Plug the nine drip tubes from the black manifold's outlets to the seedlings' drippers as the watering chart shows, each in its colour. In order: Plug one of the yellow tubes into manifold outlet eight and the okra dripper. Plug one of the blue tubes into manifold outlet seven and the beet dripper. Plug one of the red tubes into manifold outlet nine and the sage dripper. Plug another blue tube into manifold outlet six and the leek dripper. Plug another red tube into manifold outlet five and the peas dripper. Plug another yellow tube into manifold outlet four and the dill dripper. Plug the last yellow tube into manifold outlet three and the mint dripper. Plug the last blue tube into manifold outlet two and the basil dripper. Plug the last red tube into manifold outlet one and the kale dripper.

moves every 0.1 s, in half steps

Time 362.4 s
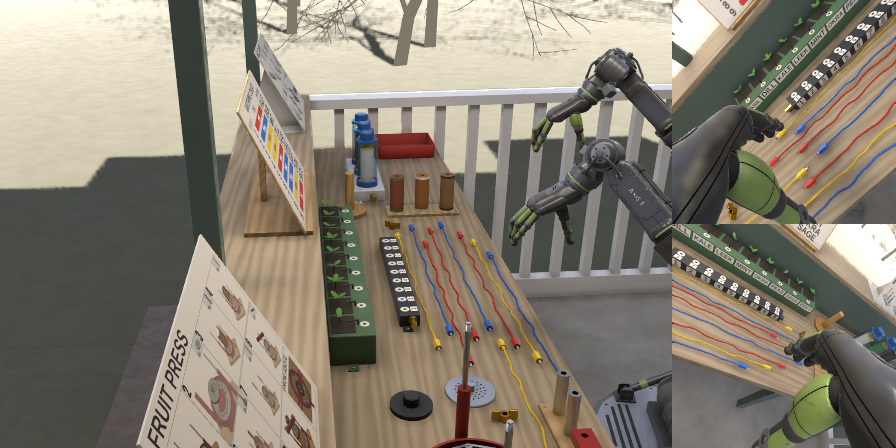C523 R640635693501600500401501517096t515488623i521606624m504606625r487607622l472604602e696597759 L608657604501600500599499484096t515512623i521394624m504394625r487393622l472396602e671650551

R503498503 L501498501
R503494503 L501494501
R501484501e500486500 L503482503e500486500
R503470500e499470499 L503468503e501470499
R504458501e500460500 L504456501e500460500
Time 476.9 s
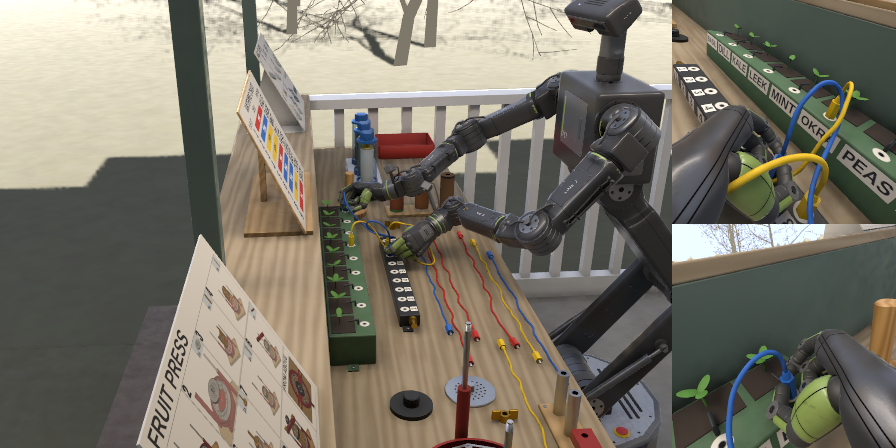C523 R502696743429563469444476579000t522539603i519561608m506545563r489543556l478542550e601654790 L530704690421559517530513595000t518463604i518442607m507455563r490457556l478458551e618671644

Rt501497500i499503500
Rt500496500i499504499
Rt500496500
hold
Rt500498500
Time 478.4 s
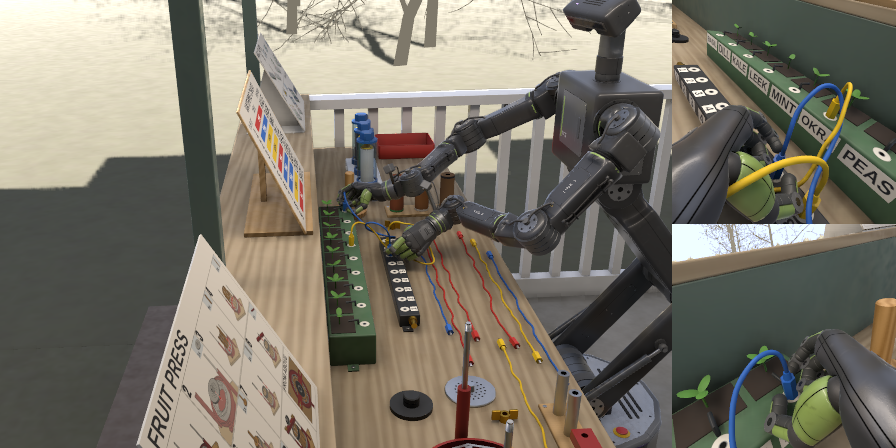C523 R502696743429563469444476579010t519529606i518566608m506543571r490541562l478540555e601654791 L530704690422560517530512595015t518474607i517433608m506456572r490460565l479461559e617670644

Rt498498500r500500502 Lt499503499i500501500l500500501
Rr500500502l501500502
R504498501t498499500m500500501r500500502 L501498499t499500500
R514488506l500500502 L503492497
R525472512r500499501 L506488497t500499500
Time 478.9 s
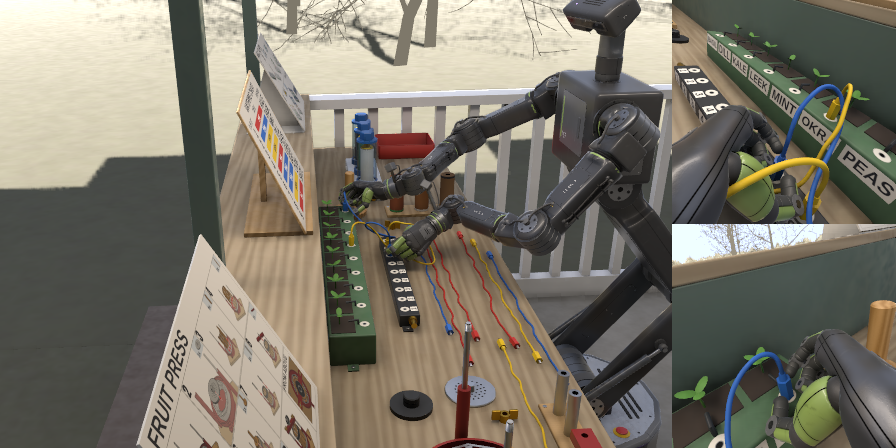C523 R504695744429564469444476579012t517528606i518566608m506543574r490541565l478540558e602654792 L530703690422560517530512595015t517475606i517433608m507456574r490460566l479461560e617670643

R537446512501496496500r500499501e505476548 L509482497t500499500
R544430508502490490500l501500501e503460558 L510478499t500498500
R550422494505480482500t501500500r500500501e502448557 L509476497
R553426482508472473500 L507476496
R558450483516470471500l500499501 L507476496
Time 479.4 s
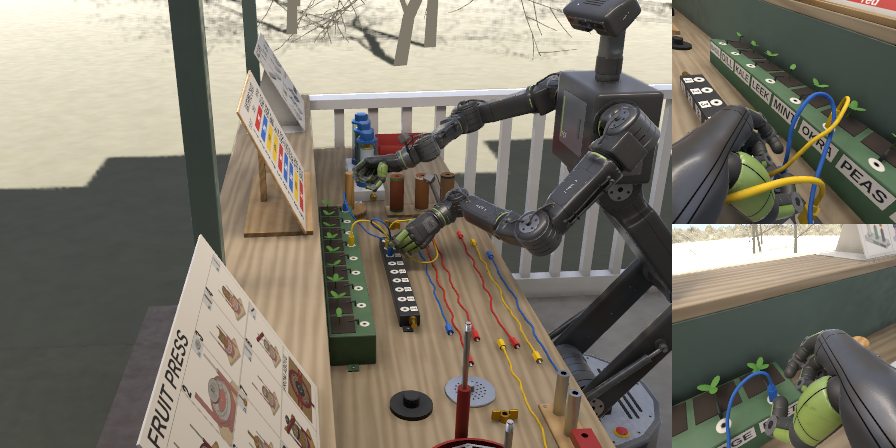C523 R517677743446575463429482568012t518528606i518566608m506543574r490540566l479540559e603643806 L532698689422560517530512594013t517473606i517433608m507456574r490460566l479461560e617670641

R564478485525468471500m500500501 L507474496
R565498490527468471500 L506468494
R565508493526468472500e503468520 L503464494
R565514495527470474500e500468514 L503464494
R562516495530470474500 L502464493
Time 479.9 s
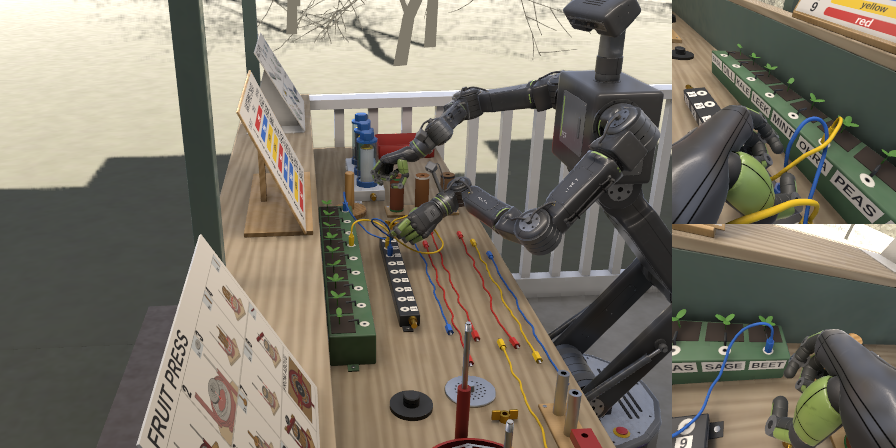C523 R536680742477594473409490541012t518528606i518566608m506543574r490540566l479539560e604634813 L533690688422560517530512594013t517473606i517433608m507456574r490460566l479461560e616668639

R561518494533472476500 L502464493500502497500e489484489
R558520494534474478500 L502462493499504496500e488480484
R552520491537476481500 L503460492499506493500
R548522492541478485500 L503460489497508489500
R545526492544480488500 L502460487497512486500
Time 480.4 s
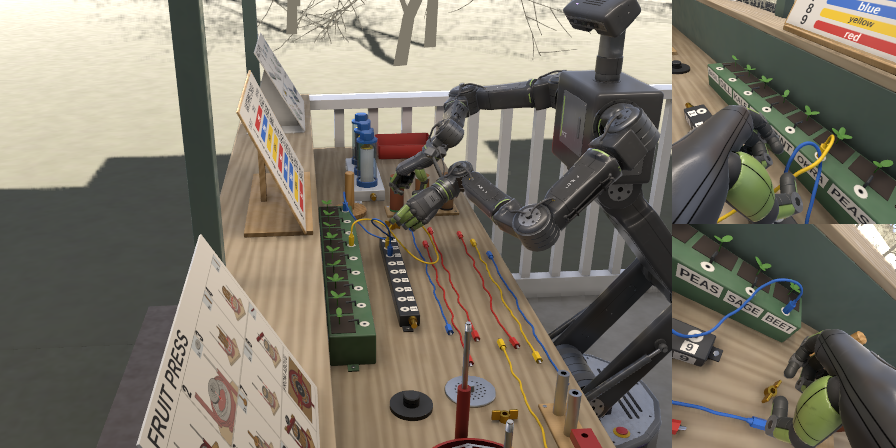C523 R551686741498600505401497516012t518528606i518566608m506543574r490540566l479539560e600630809 L534680686428566520536511592013t517473606i517433608m507456574r490460566l479461560e614663635

R543528492544482491500 L500460486499516482500
R537528492544484494500 L502462487497516480500
R534530492545486495500e471498439 L503464489496516482500
R535536493547488497500 L500466489496516482500
R535540493548488498500 L500468489497516480500e488468481
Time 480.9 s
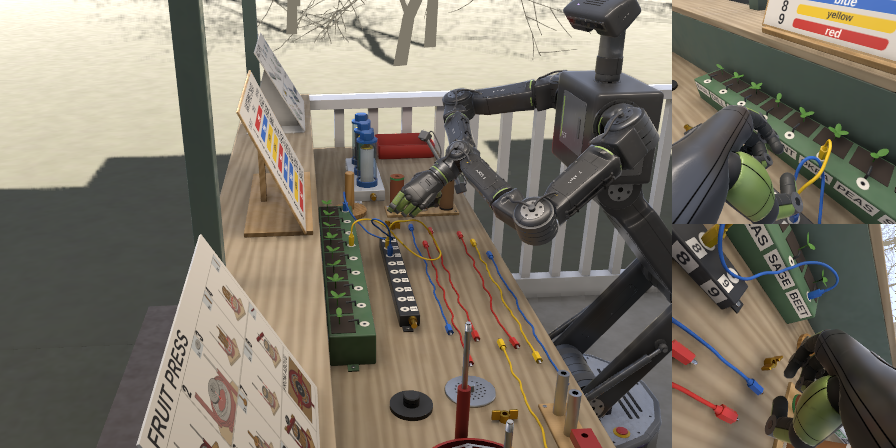C523 R561695741499589547400499501012t518528606i518566608m506543574r490540566l479539560e593631795 L534671683445578528551505586013t517473606i517433608m507456574r490460566l479461560e611656629

R535548493548490498500 L502468490497516480500e488466481
R533552493545494498500 L502470490497514483500
R526544495537498501500 L502476490497512486500
R521532496527498502500 L500480494497508489500
R513516499514500500500 L501488499
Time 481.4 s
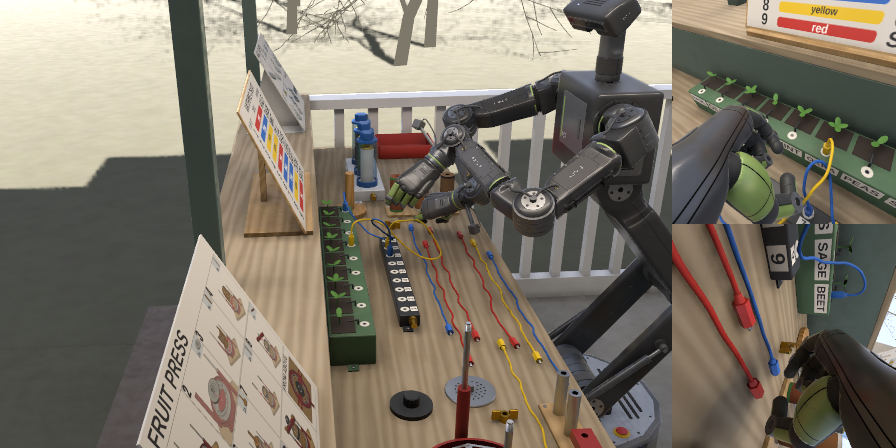C523 R568706741497567574400500496012t518528606i518566608m506543574r490540566l479539560e591639776 L534665681459586532561499580013t517473606i517433608m507456574r490460566l479461560e609649625

L503494503500502500500
L503498503
L503498500500500500500
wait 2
R501498501 L501498501
R500500503
hold
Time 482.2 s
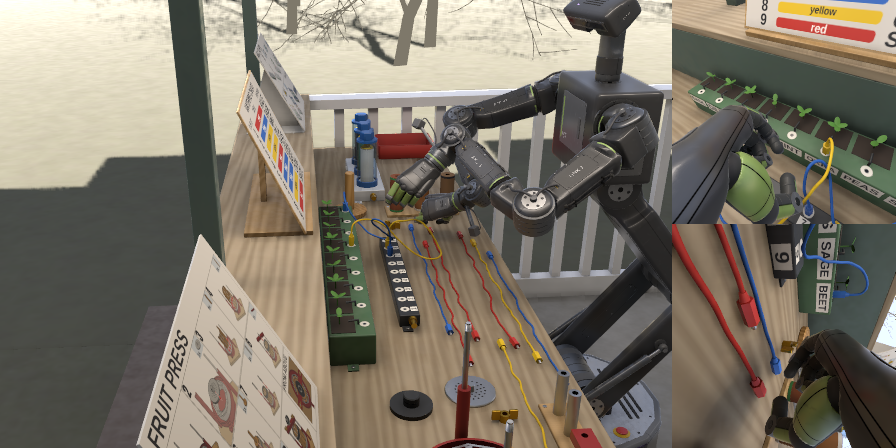C523 R568706741497567574400500496012t518528606i518566608m506543574r490540566l479539560e591639775 L534665681459586532561499579013t517473606i517433608m507456574r490460566l479461560e609649625

hold
hold
L512504475496512496500
L521510447489524491500
L532514421485534487500
